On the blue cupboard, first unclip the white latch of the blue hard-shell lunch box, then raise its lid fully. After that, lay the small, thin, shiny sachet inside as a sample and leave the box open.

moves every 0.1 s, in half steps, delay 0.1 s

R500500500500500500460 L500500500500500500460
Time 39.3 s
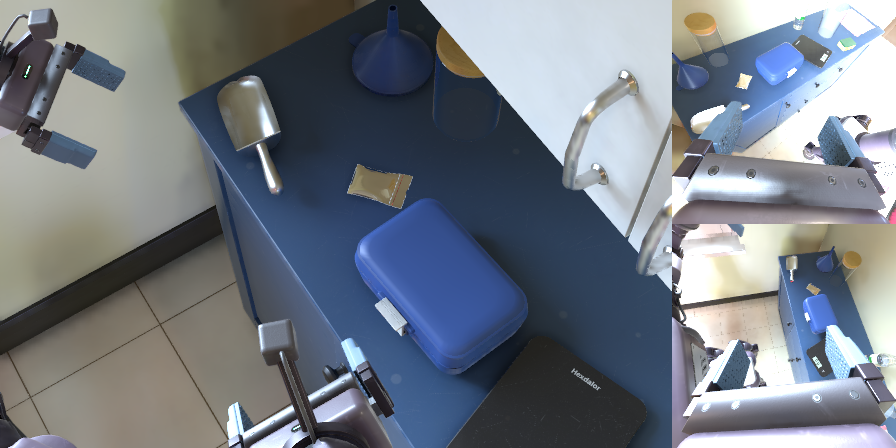C561 R486714334480564574588478543094e562729267 L427754429584552483479502402094e335788398

R498528519501508496460 L528512498500502502460
R498570548502522489460 L570532493502504508460
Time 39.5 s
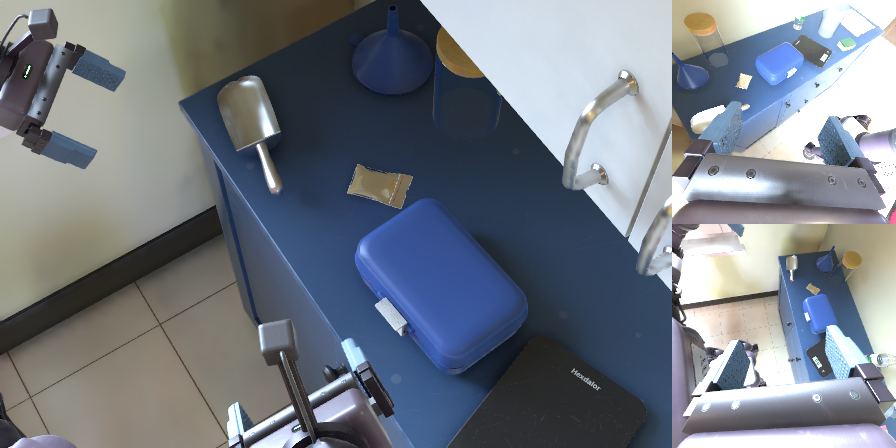C561 R486715335482564575588477541094e562729267 L428754428583552483479502402094e336788399

R497604568500532484500 L603548492503506512500
R498612576500536484460 L613552492503504512460
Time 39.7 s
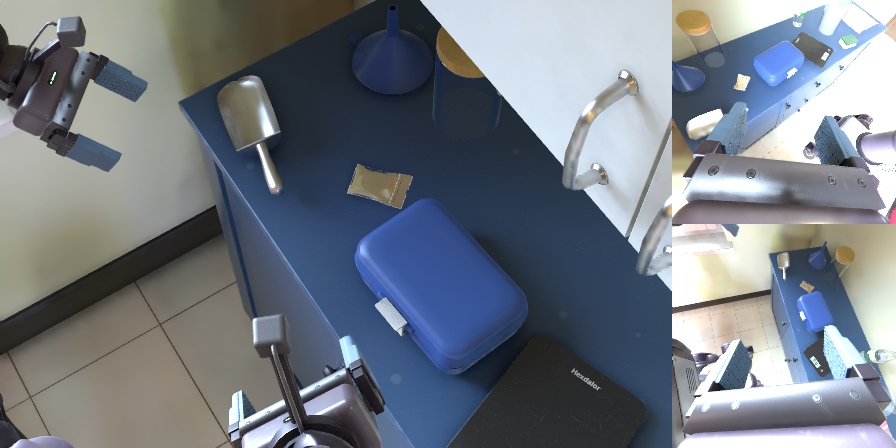C561 R486726342494565576591472531076e560730272 L438759428581556481476502403070e339785404

R495610573502534481500 L612550490504504509465
R495610573502534481500 L610550488505506511500
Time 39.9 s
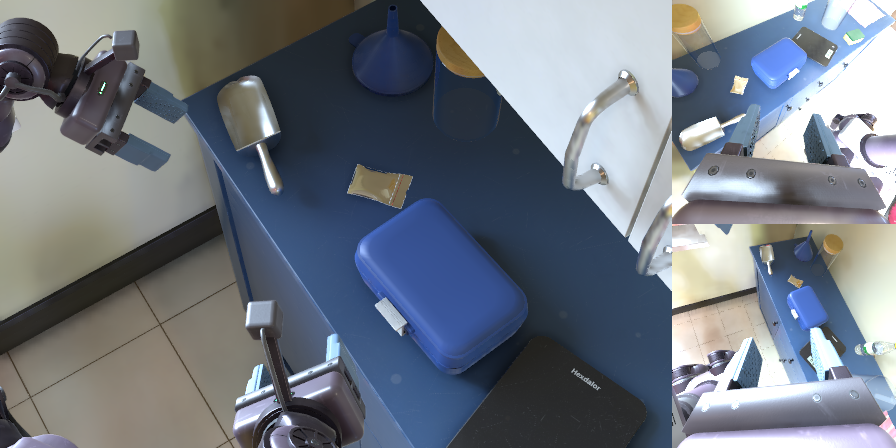C561 R485737349507564576592467520050e558732280 L449764427578559481475502403054e343782409

R499610572500530484500 L610552490503506512500
R502612573499526486500 L610554490503506512500
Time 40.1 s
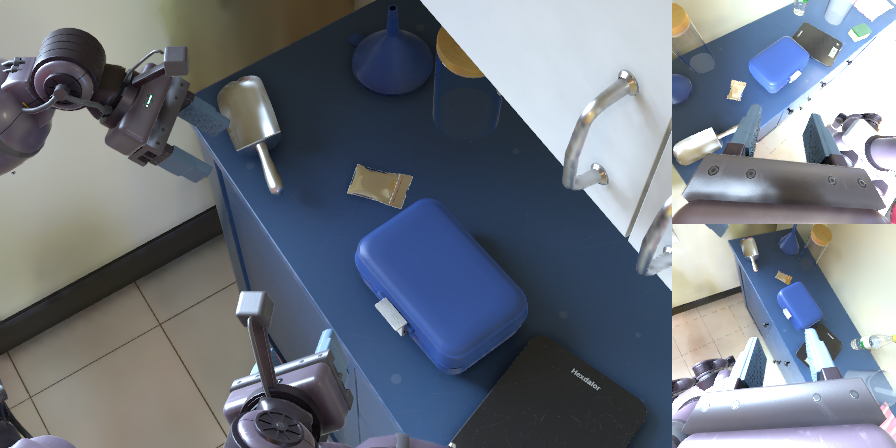C561 R485748356519563575591461510050e554735288 L460770426575563480473502404038e349777415

R508612572497518488500 L610556488504504509500
R510612572498512490500 L610558488504504509500
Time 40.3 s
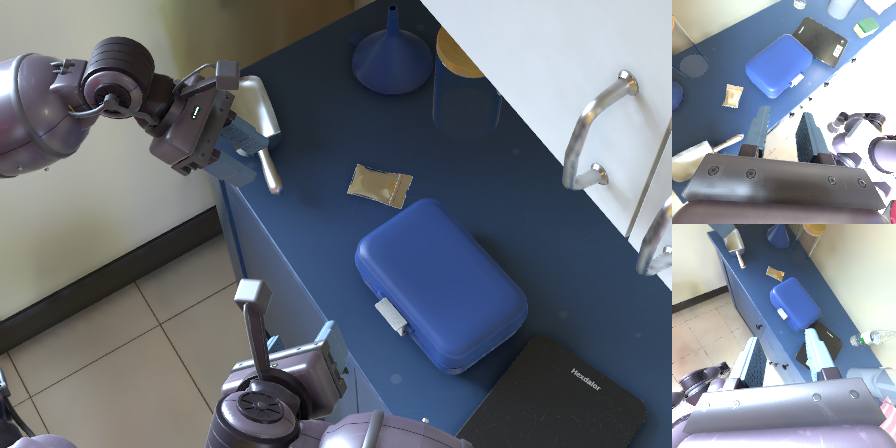C561 R485759364527563573590457504050e551741294 L471775424572566479471502404035e357773421

R514612573494504493500 L608560489503506512500
R516612572492498493500 L608562489503506512500
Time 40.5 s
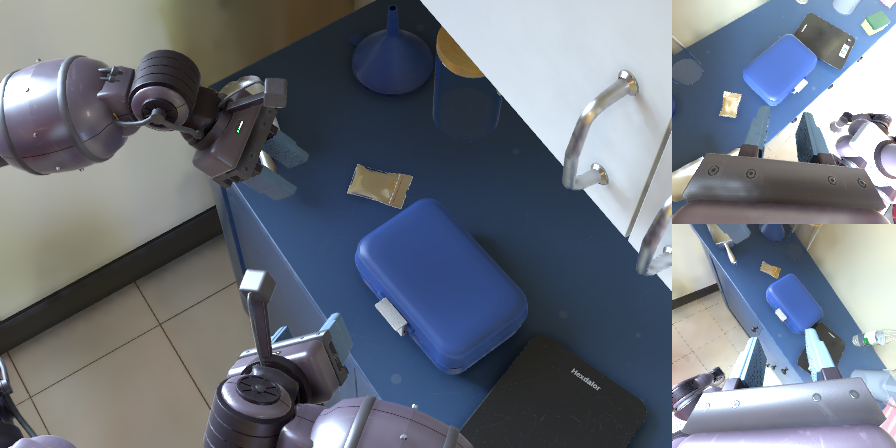C561 R487770371530563571589455503050e549747298 L482781424569569478469501405035e367773426

R522610573491492496500e488550511 L606564489504506509500
R526612570489488498500e491546506 L606566489504504509500
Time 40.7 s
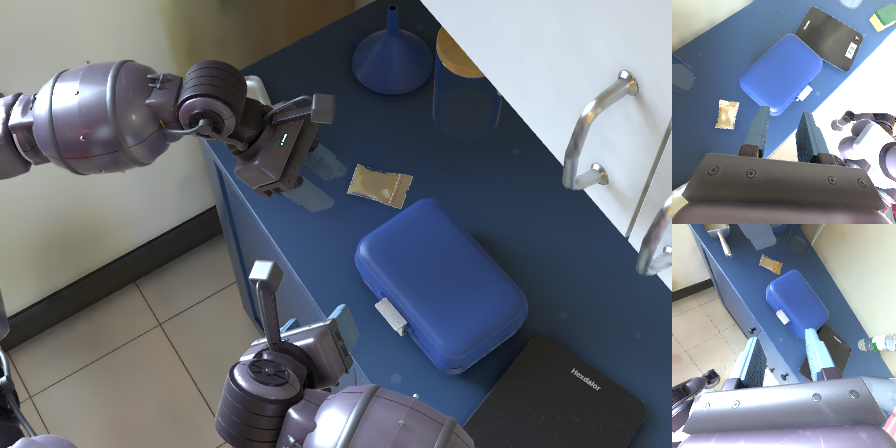C561 R489781378530565570588453507050e548752299 L492788423566571478467501405035e378776429

R528612572488482501500 L606566489504504509500
R530614571486480501500 L606568487503506512500
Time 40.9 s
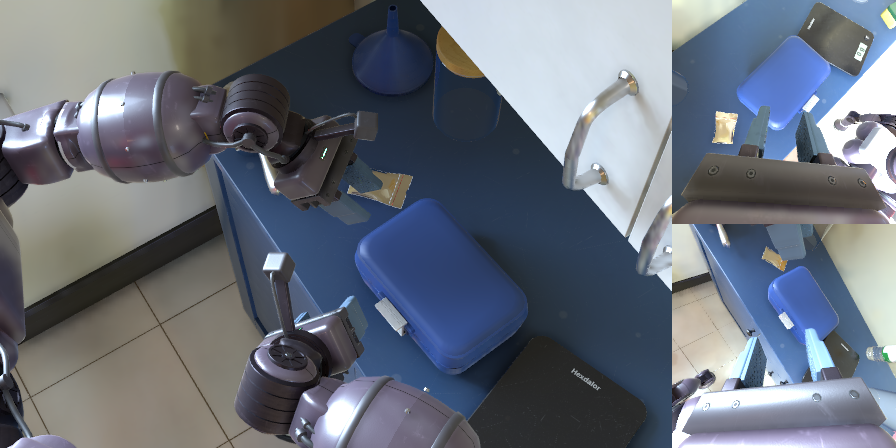C561 R491792385526568568587453513050e547757300 L503794422564574478466501406035e390780429

R530610573486478503500 L606568487503506512500
R530610571486478503500 L604566489504506509500
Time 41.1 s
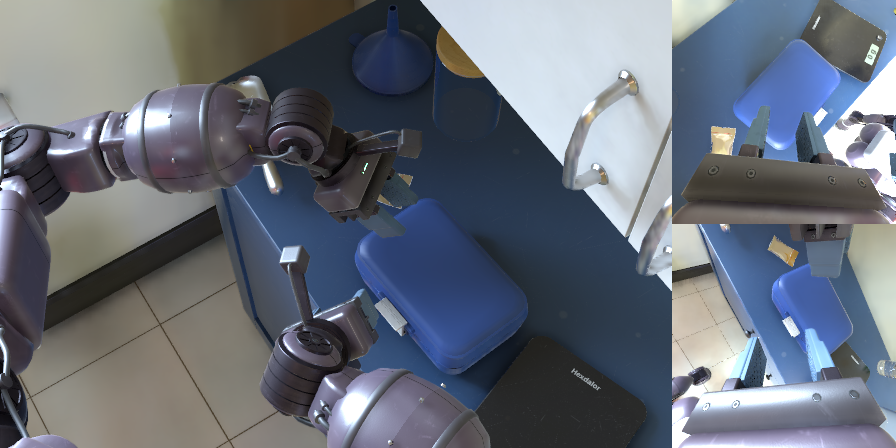C561 R494803392521572567586454522050e545761300 L513801421560577477464500407035e401784429

R524584554490482502500 L580550491504504507500
R514544526 L542526495
